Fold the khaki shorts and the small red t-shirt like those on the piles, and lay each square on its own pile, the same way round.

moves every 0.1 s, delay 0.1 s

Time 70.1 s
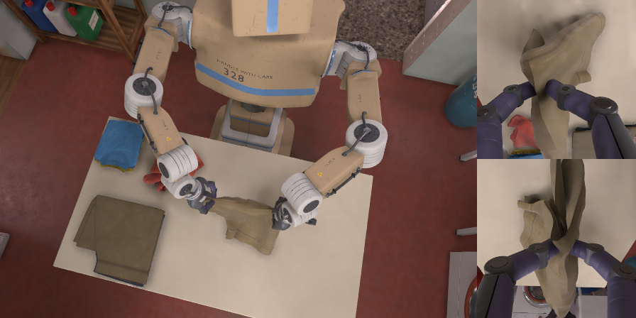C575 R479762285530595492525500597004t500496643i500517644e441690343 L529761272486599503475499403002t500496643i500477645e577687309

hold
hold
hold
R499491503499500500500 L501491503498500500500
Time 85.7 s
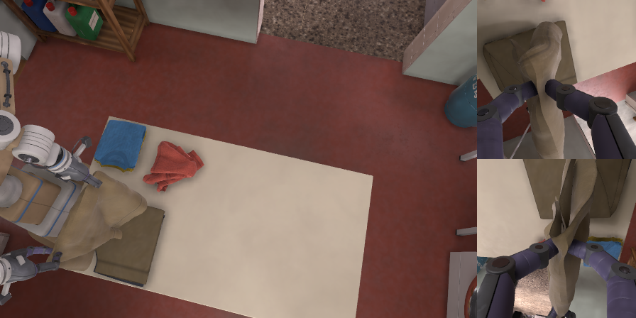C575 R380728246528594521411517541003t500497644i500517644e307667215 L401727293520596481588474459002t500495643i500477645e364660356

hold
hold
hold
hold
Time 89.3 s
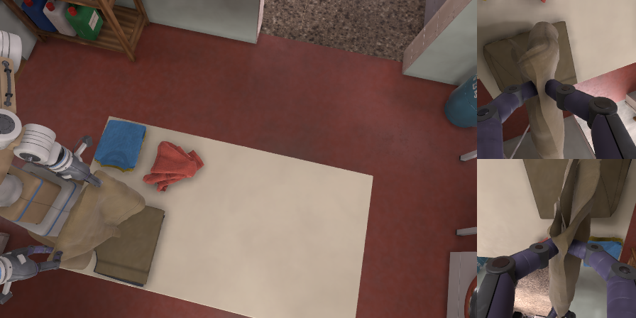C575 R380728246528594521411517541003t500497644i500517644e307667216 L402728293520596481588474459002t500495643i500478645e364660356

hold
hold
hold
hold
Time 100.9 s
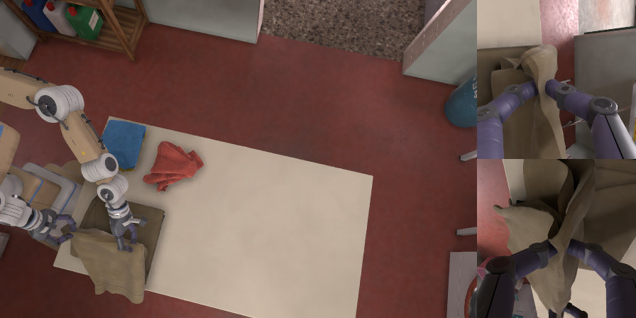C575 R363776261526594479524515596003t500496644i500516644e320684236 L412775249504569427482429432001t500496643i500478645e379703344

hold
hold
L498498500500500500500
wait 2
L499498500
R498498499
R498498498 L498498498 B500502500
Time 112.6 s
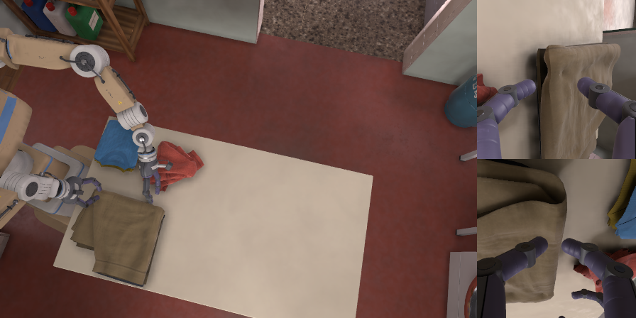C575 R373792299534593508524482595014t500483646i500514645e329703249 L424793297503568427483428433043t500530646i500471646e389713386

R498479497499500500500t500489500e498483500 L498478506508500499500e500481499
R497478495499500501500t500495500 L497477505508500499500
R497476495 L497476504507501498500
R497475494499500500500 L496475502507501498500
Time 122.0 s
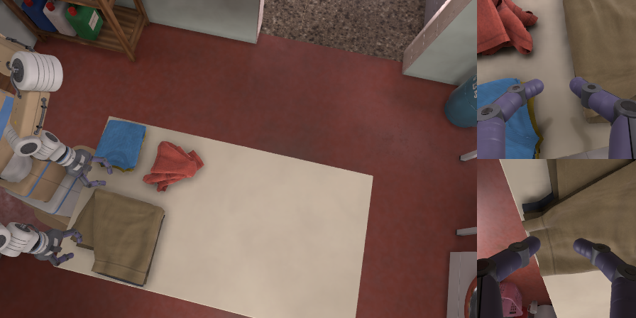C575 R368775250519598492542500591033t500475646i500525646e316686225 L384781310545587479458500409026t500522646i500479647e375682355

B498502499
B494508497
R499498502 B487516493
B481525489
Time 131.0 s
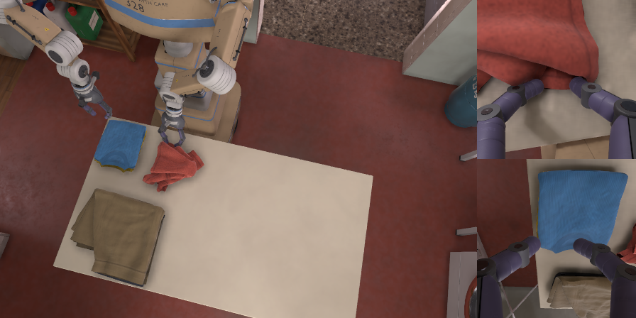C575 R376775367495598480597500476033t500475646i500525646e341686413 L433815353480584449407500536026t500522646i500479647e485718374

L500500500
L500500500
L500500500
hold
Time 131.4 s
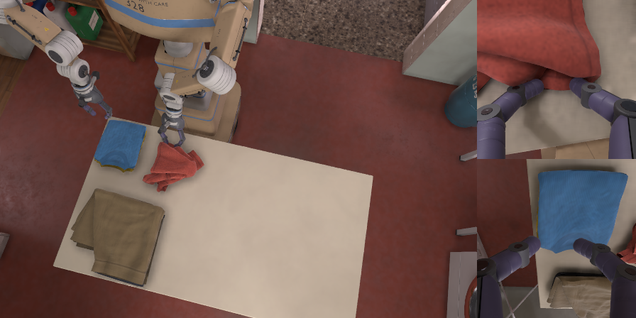C575 R376775367495598480597500476033t500475646i500525646e341686413 L433816353480584449407500536026t500521646i500479647e485718374

L501500501
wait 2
Lt500495500i500505500
L500501500
Lt500495500i500505500
L501500501t500495500i500505500
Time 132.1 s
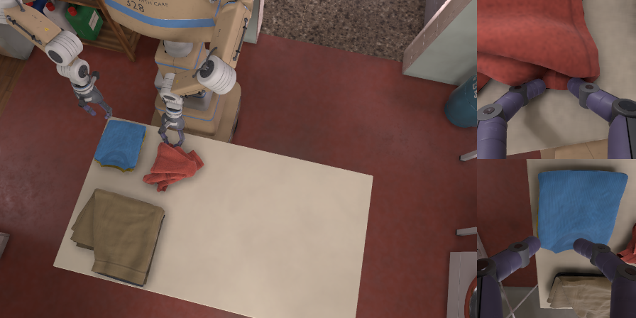C575 R376775367495598480597500476033t500475646i500525646e341686413 L433816353480584449407500536020t500518646i500482647e485718374

Lt500495500i500505500
L502501501t500495500i500506500
Lt500495500i500506500
Lt500495500i500506500
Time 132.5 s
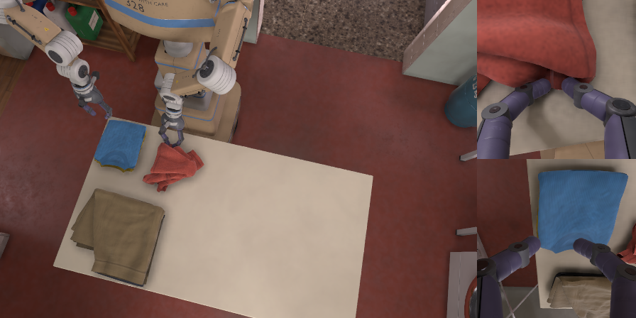C575 R376775367495598480597500476033t500475646i500525646e341686413 L433816352480584449407500536009t500513646i500487647e485718374

L501501500t500495500i500506500
Lt500495500i500506500
Lt500500499i500507499
Lt500494497i500510495
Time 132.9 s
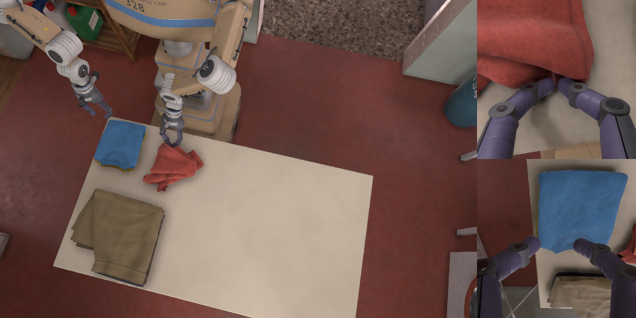C575 R376775367495598480597500476033t500475646i500525646e341686413 L433816352480584449407500536000t500510646i500493647e485718374

L501502501t500482491i500526485
L501501502t500471484i500538473
Lt500468480i500543467
hold
L501501501t500469481
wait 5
L501502501
hold
L502501501
hold
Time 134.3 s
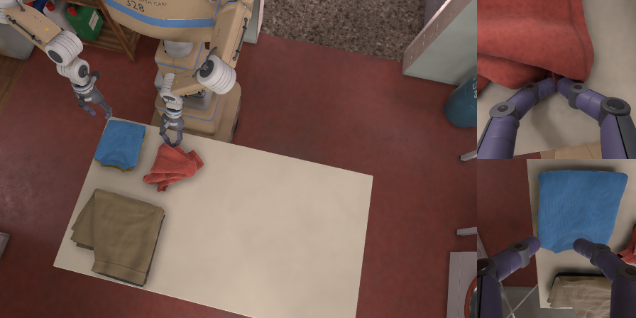C575 R376775367495598480597500476033t500475646i500525646e341686413 L433816352480584449407500536000t500508646i500493647e485718374

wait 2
L502499504
L503495507
L503490508
L502486508t500472483i500540471
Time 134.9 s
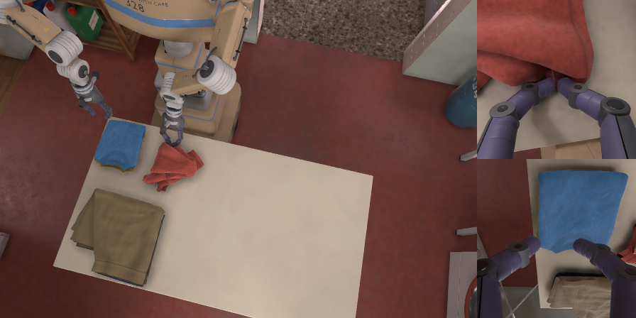C575 R376775367495598480597500476033t500475646i500525646e341686413 L434815354480584449407500536000t500508646i500493647e486717374

L502484506t500477488i500533479
L502483503t500483492i500525486
L502483501t500484493i500523488
L503483501
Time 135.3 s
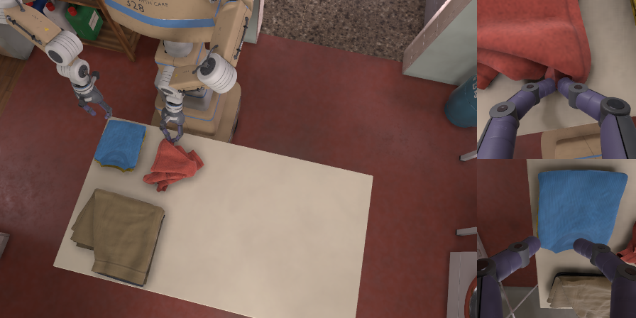C575 R376775367495598480597500476033t500475646i500525646e341686413 L434809355480584449407500536000t500509646i500493647e486714373

L503485501
L503488501
L502492501
hold
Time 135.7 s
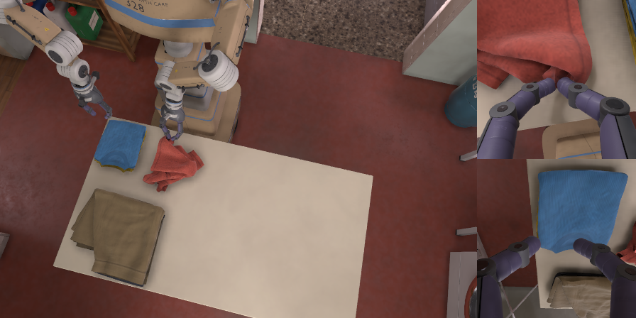C575 R376775367495598480597500476033t500475646i500525646e341686413 L436803355480584449407500536000t500509646i500492647e488709372

hold
hold
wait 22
R504500500 L502493499501500500500
R508501498 L504487498502500500500
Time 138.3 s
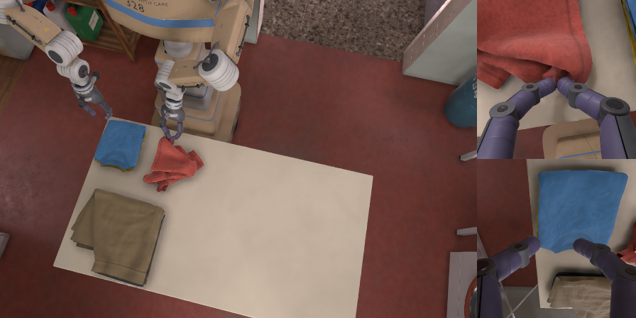C575 R376775367495598480597500476033t500475646i500525646e342686413 L436803355480584449407500536000t500509646i500492647e488708372

R512501495 L506483496504500499500
R514502494 L507479493505500498500
R515503494 L508478491505500498500
R515504494 L508479491505500498500
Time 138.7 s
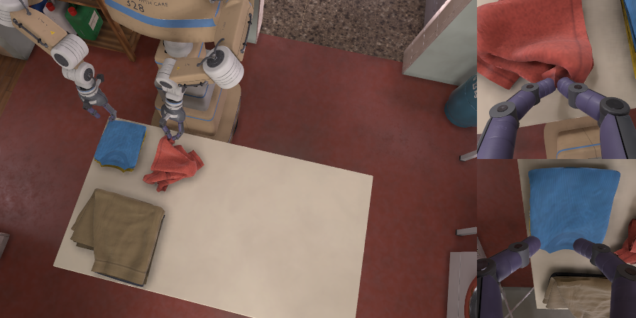C575 R381776364495598480597500476033t500475646i500525646e348688410 L438795353482587454407500536000t500509646i500492647e493701372

R515504494 L509481490505500498500
R514504494 L509483490504500498500
R513504494 L508485489503501499500
R514505494 L508486488502501499500
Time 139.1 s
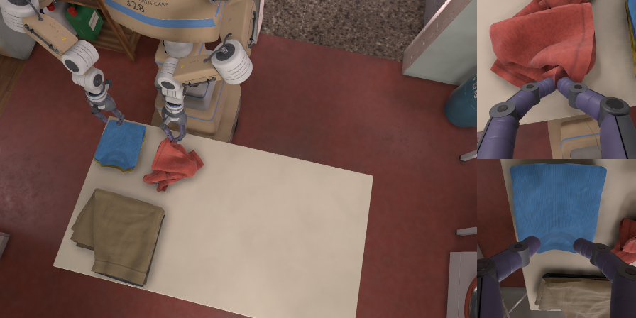C575 R387778361495598480597500476033t500475646i500525646e355691408 L442788348484590460407500537000t500509646i500492647e499696372

R514505494 L509486487
R513505494 L509487487501501500500
R513505494 L509487484501501500500
R513506494 L509489484501501499500
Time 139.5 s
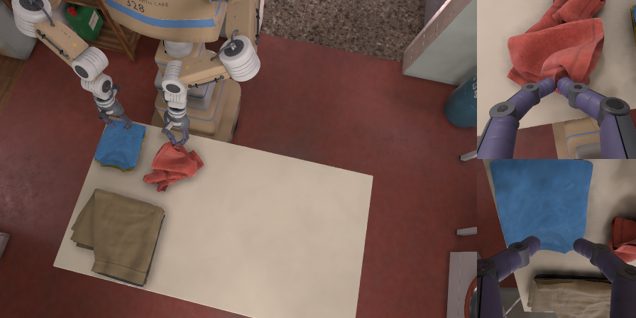C575 R393781357495598480597500476033t500475646i500525646e362694406 L446783341484591463408499538000t500509646i500492647e504693372

R512506494 L510490483501501499500
R512506495 L510490482501501499500
R512506495 L509491481501501500500
R512506495 L509492480501502500500
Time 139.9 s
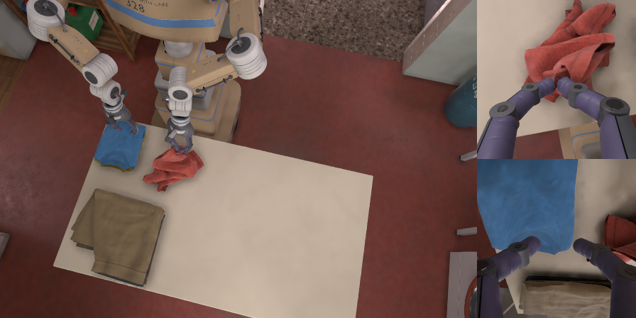C575 R399785354495598480597500476033t500475646i500525646e370697406 L450779333485592465408500540000t500509646i500492647e508691373

R509505496 L508494484
R506504498499500500500 L506495488
R503501500 L502496494
hold
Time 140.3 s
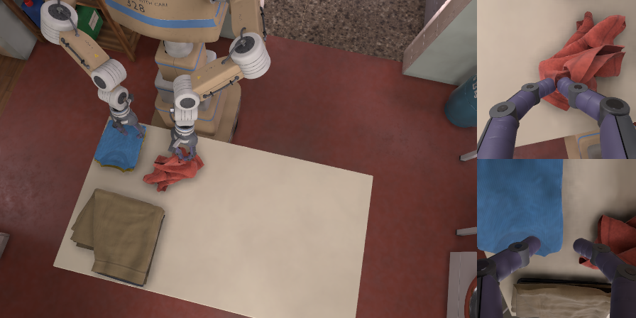C575 R403787352495598480597500476033t500475646i500525646e374699406 L453777326484593466409499541000t500509646i500492647e509691373

hold
hold
L500499502
hold
R498499502
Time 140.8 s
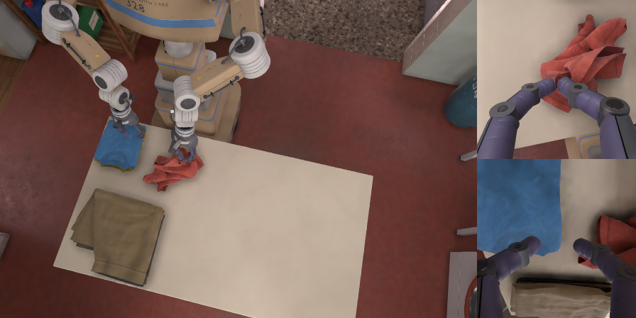C575 R403787352495598480597500476033t500475646i500525646e374699406 L453777326484592465409499541000t500509646i500492647e509691373

hold
hold
hold
L499498502
L498498503 B501501500
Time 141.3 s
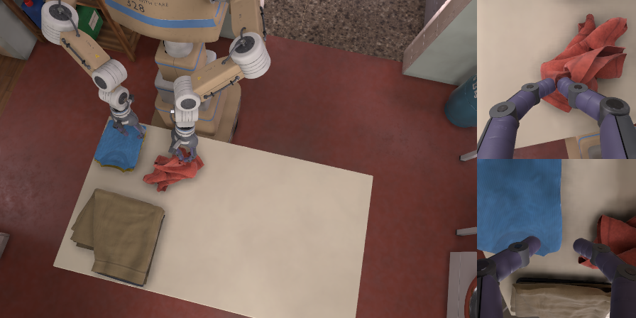C575 R403787352495598480597500476033t500475646i500525646e374699406 L453777326484592466409499541000t500509646i500492647e509691373

L497499505 B503503500
L496499506 B504504500
L496499507 B505505500
L495498509 B506507500
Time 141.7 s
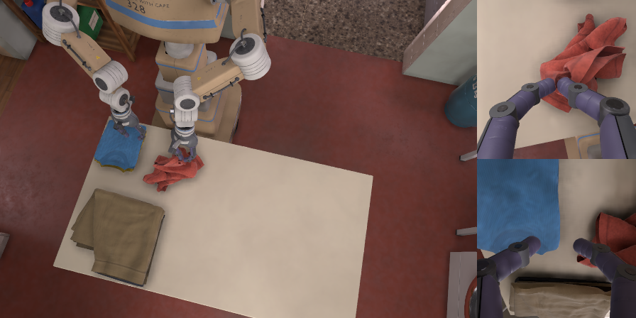C575 R404787350495598480597500476033t500475646i500525646e375700404 L453777326484592465409500541000t500509646i500492647e509691371

L493498511 B507508500
R499498502 L493498511 B508508500
L493498512 B509509500
L491499514 B510511500
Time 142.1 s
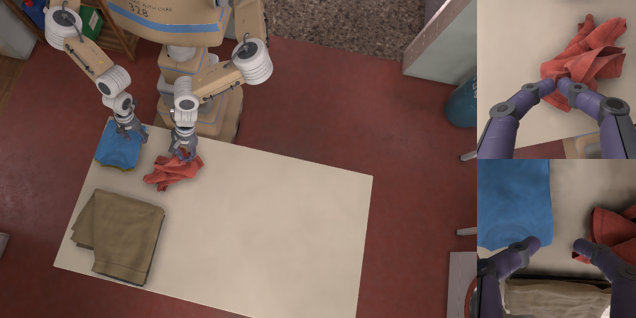C575 R406787346495598480597500476033t500475646i500525646e378699399 L453777326484592465409500541000t500509646i500492647e511690367

L491499514 B511511500
L491498514 B511511500
L491498515501500499500 B511512500
L490498516e489496501 B511512500
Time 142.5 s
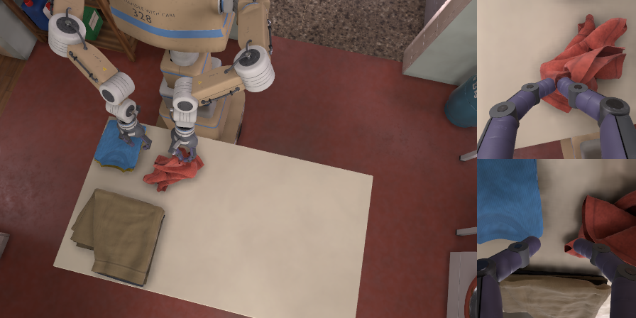C575 R409787340495598480597500476033t500475646i500525646e380699395 L453777326484593466409500541000t500509646i500492647e511690362

L491499515 B511512500
L491499514 B511511500
L491498515 B511511500
L491498514 B510511500
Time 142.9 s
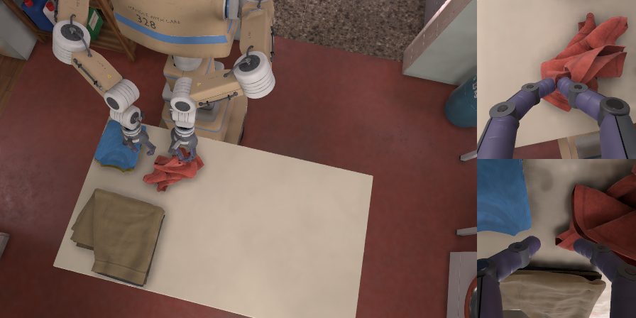C575 R413787335495598480597500476033t500475646i500525646e384699389 L453777326485593466409500541000t500509646i500492647e511689357

L492499513 B510510500
L493499512 B509509500
L493499510 B508508500
L494498510 B507507500
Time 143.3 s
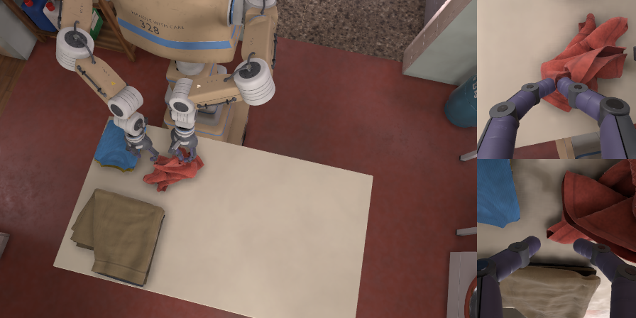C575 R416787330495598480597500476033t500475646i500525646e387699384 L453777326485593466409500541000t500509646i500492647e511688352

L496498508 B505506500
L496498507 B504504500
L497498506 B503503500
hold
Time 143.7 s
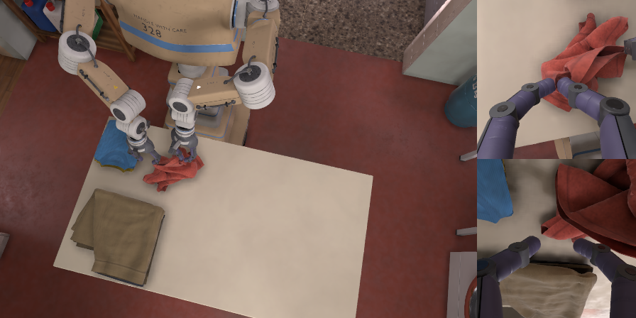C575 R418787327495598480597500476033t500475646i500525646e389699381 L453777326485593466409500541000t500509646i500492647e511688349

hold
hold
R496499505499496500500
R494499507499492500500
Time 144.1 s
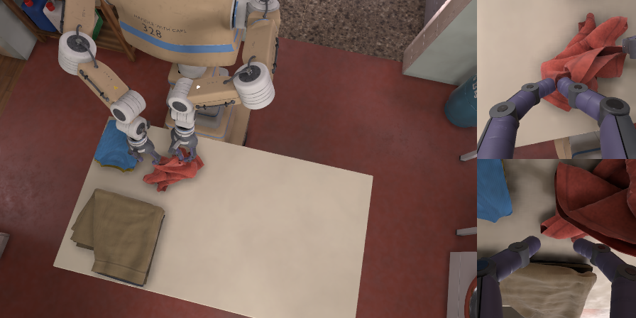C575 R418787327495598480597500476033t500475646i500525646e390699381 L453777326485593466409500541000t500509646i500492647e511688349

R491499509498489499500
R490500511497486499500
R490501512497484499500
R491502512498484499500
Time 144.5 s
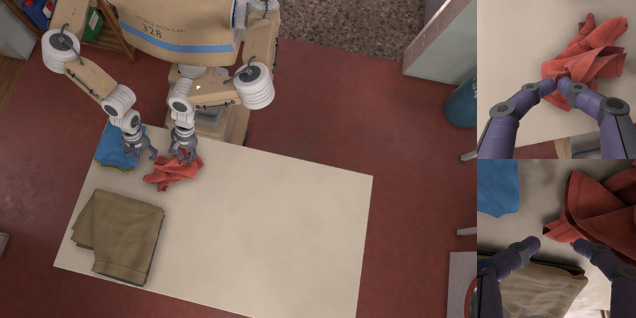C575 R414788331501597475600499498033t500475646i500525646e376697381 L453777326485593466409500541000t500509646i500492647e511688349

R492503511498485499500
R494503510498485499500
R494504509497484499500
R495505509497484499500
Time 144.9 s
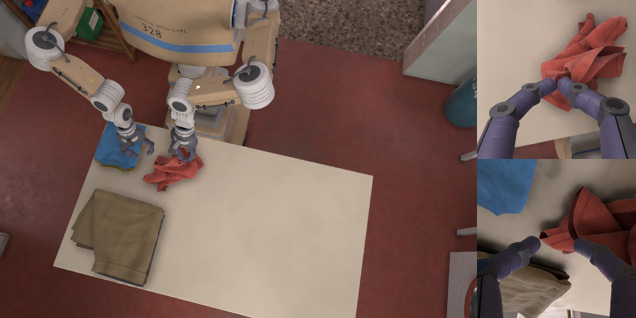C575 R412789334507596473598498518033t500475646i500525646e369697382 L453777326485593466409500541000t500509646i500492647e511688349

R495505509498484499500
R496505508498485499500
R497506507497485498500e486501504
R498507506497484498500e489503503
